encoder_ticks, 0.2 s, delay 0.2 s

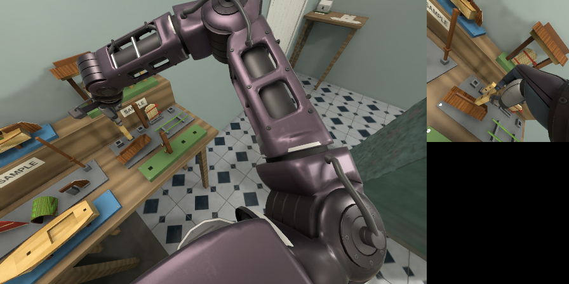R joints 116 14 -115 95 80 -50 65, 543 65 958, 0 0 -100, 92 40 0, 3, tips 12 28 104, 13 50 106, 6 37 55, -8 35 49, -18 34 44. Torso joints 574. Base. Camera 114 -38 1286, 50 -30 -81, -51 -86 0
3369,2211,735,3126,2957,1483,2787,3,12,28,104,13,50,106,6,37,55,-8,35,49,-18,34,44,574,0,0,2048

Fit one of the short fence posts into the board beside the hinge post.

3426,2389,694,3332,2897,1466,2845,0,13,37,102,14,41,104,6,37,54,-8,35,48,-18,34,44,574,0,0,2048
